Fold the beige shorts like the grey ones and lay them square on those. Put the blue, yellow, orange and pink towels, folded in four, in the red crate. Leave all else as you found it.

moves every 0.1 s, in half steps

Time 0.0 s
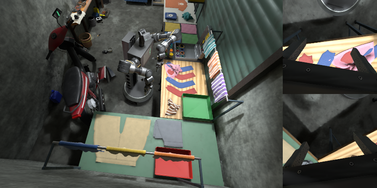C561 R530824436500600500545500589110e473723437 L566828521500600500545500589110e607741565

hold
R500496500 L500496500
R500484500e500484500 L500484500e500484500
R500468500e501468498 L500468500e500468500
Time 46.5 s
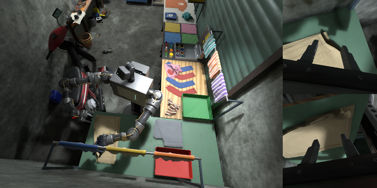C561 R382840358549587497506500600053e334771419 L410843275467584457419498558056e494777307

R509502481500502503505 L536488526510462497503
R507504480 L534490528510462497500e484486508
R507504480 L533492529510464497500e480476510
R508504479499500502500 L535492530510462497500e480470510
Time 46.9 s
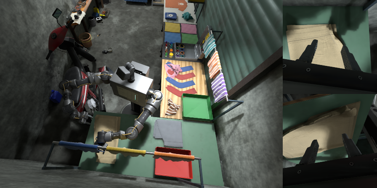C561 R383841354548588497507500600058e335771415 L417841280478587456407496538059e491775309

R510504480499502504504 L533494529512462497504e479464512
R509504481 L532496531512462497500e479452512
R506504482500502503503 L533496529511462495503
R506506482 L532496531510464497500
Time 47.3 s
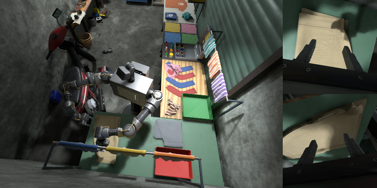C561 R385842350546589496508500600065e337772410 L423840286491591459401495512066e487767311

R509506481 L530498530510462497500
R509506481500500503500 L530498530510462497500e483454517
R507506480500502503505 L530498530511462495505e481462519
R506506482500502503500 L528498530512464497500e487468515
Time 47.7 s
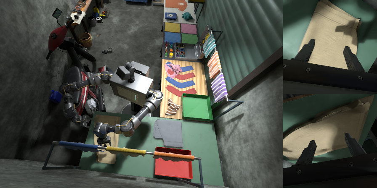C561 R387843346545589496509500600070e338772406 L430839293505594465402498481071e484758314

R507506483 L525500530511464498500e493478510
R506506482500500503500 L523502529509464501500e500482503
R505508484 L523504529508464506500e509486494
R507508483498500503500 L522504528507464508500e514484491
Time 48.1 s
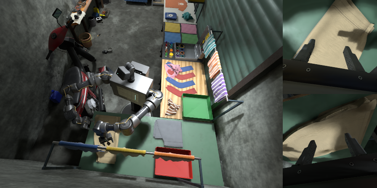C561 R388845342543590497509500600070e340773402 L435840299511596474410499456071e484754315

R507508483498500503503 L522506528507464508503e515488489
R507508483500500503500 L519510531507464508500e515490489
R505510484500500503504 L519512531507462508504e515492489
R505510484 L519514529507462510500e518496486
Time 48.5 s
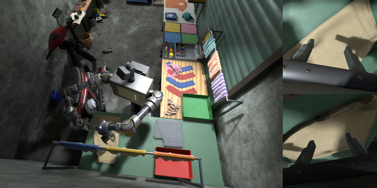C561 R389846339542591496509500600074e341773398 L439841305511597480422496437075e487752313

R505512484500500503500 L519516529507464510500e522496484
R506512482 L519518529507464508500e521496485
R506512482500500503500 L516520529507462508500e515496489
R506512485500500503503 L514522528509462509503e515498489
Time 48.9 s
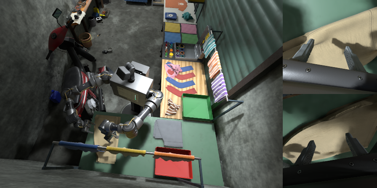C561 R390849335540592496509500600074e344774394 L443845311509599489445496417075e490751310

R505514486 L514524528509464509500e521502485
R503514485499500502500 L514524528506464509500e523514482
R505514484499500502500 L514526528506464509500e525526479
R505514484500502503500 L513526529507464508500e525530479
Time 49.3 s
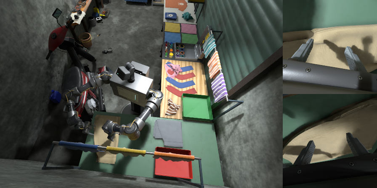C561 R391852332539592496509500600077e345776391 L446851317505600495469497405078e495753307

R505514484500500503500 L512528528507464508500
R504512488500500503503 L509524521505470506503
R503508492 L505516516505480506500
R501504496 L503508510503490502500
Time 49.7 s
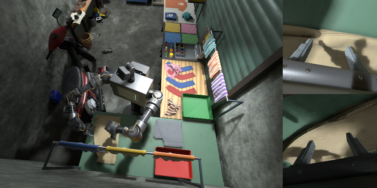C561 R392854329537593497509500600077e347777388 L447855321501600499488499401081e499759304

L502504504502496501500
L500500500
hold
hold
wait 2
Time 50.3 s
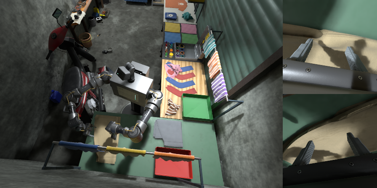C561 R392855329537593497509500600080e348777388 L448856322500600501492501400081e499760303

R510518497 L488518506
R519536494 L476536510
R521544495 L473542510
R515536493 L478536506
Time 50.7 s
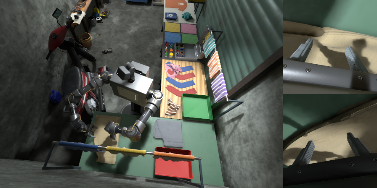C561 R394860328537593497509500600080e349780386 L444861323500600501492501400081e495765305

R510530497 L488530506
R506522499 L496522502
R502518501 L502518501
R500516500 L500516500500500500497
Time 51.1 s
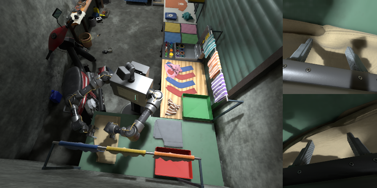C561 R396866328537593497509500600080e351784385 L442867324500600501492501400081e493769307

R498512499 L500512500
R500508500 L500508500
R500502500499500502497
hold
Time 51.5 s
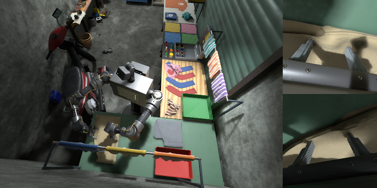C561 R396868328537593496509500600080e351785385 L442868324500600501492501400078e493770307

R500500500500500500500 L500502500
hold
L500502500500500500503
hold
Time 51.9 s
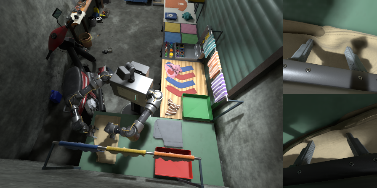C561 R396867328537593496509500600077e351785385 L442868324500600501492501400078e493770307

hold
R500500500500500500494 L500502500500500500494
hold
hold
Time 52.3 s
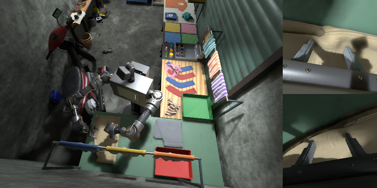C561 R396867328537593496509500600072e351785385 L442868324500600501492501400072e493770307

hold
R501500498500500500492 L500502500499500502491
hold
hold
R500502500
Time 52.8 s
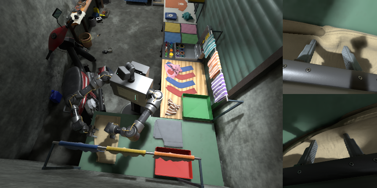C561 R396867328537593496509500600064e351785385 L442868324500600500492500400064e493770307

R500502500500500500491 L502502501500500500492
hold
hold
hold
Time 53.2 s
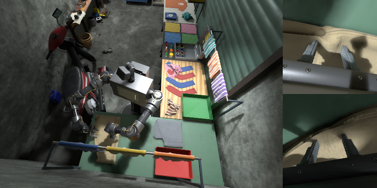C561 R396868328537593496509500600055e351785385 L442868324499600500492500400056e493770307

R500500500500500500492 L500502500500500497492
hold
L500502500500500500500
hold
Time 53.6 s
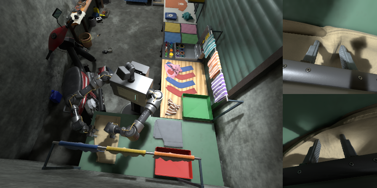C561 R396867328537593496509500600047e351785385 L442869324500600500492500400048e493770307

R502502501500500500492 L501502498500500500490
L500502500500500500490
R500500500 L500502500
hold
R500500500500500500492 L501502498500500500493
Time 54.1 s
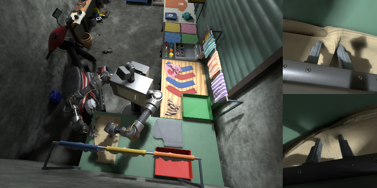C561 R396867328537593496509500600039e351785385 L442869324500600500492500400039e493770307

R500502500
hold
L500502500
R501500498500500500491 L500502500500500500490
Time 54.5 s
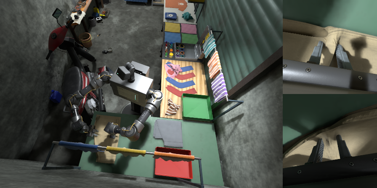C561 R396868328537593496509500600032e351785385 L442869324500600500492500400033e493770307

L500502500500502500490
hold
R500502500 L500502500500500500500
hold
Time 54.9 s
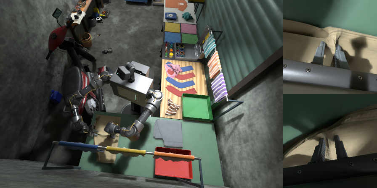C561 R396868328537593496509500600023e351785385 L442869324500600500491500400023e493770307

R500502500500500500492 L500502500500500500492
hold
hold
hold
R500500500500500500493 L502502501500500500493
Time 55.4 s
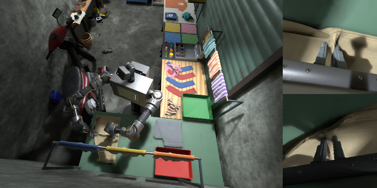C561 R396868328537593496509500600012e351785385 L442869324500600500491500400011e493770307

hold
hold
hold
R500502500500500500494 L502502501500500500495
L500502500500500500495
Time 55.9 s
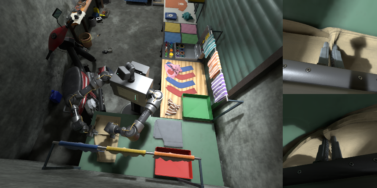C561 R396868328537593496509500600008e351785385 L442868324500600500492500400007e493770307

hold
L500506500
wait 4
R501502498500500500514 L502506501501500498516
hold
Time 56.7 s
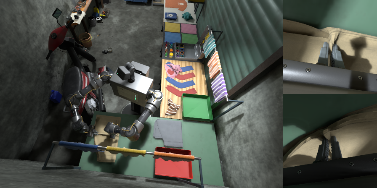C561 R396868328537593496509500600008e351785385 L442868324500600500492500400009e493770307

R500500500 L500504500500500500500
R500500500
R500500500500500500513 L500502500500500500513
hold
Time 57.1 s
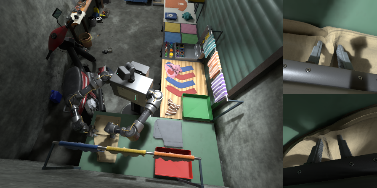C561 R396868328537593496509500600035e351785385 L442869324500600500491500400036e493770307

R500500500500500500513 L500502500500500500513
hold
R500500500500500500513 L500500500500500500513
hold
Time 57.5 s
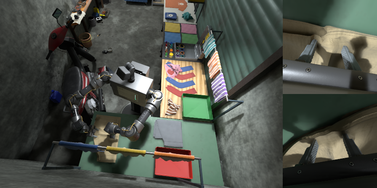C561 R396867328537593496509500600060e351785385 L442869324500600500491500400061e493770307

R500500500500500500513 L500500500500500500513
hold
R500500500500500500513 L502500501500500500514
hold
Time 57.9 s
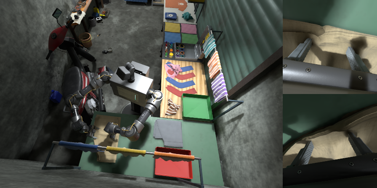C561 R396867328537593496509500600086e351785385 L442868324500600500492500400086e493770307

hold
R500490500 L500492500e500490500
R500476500 L500478500e500474500
R500464500 L501464498e502468497
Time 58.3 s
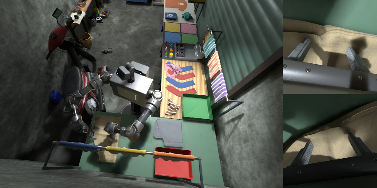C561 R396864328537593496509501600086e351784385 L442866324500600500491500400087e493768307

R502458501500498500497e494468498 L501456498500502500497
R502466501499488502500e499472494 L500466500500512500500
R500482500494474505500e504478488 L498482499499526502495
R500498500492466507500 L500496500499536502500
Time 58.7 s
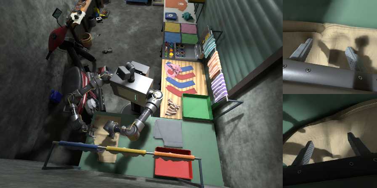C561 R396859328535594498497503600083e350779385 L442860324500600500479500402082e493762307

R497500500492462507496 L501498498498538503500
R499500502491462506500 L503498500498538503500
R499500502491464506500 L503498500499538502495
R497500500491464506500 L503498500499538502500
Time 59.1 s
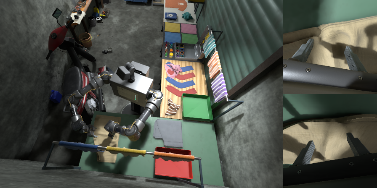C561 R395859328532595501474508596079e352776382 L443860324498600499457498410077e494760306

R494500501492464507495 L504500498499536502500
R494500501492464507500 L504500498498536503500
R497498500492464507500 L506500499498538503496
R497500500491464506500 L506498499499538502500
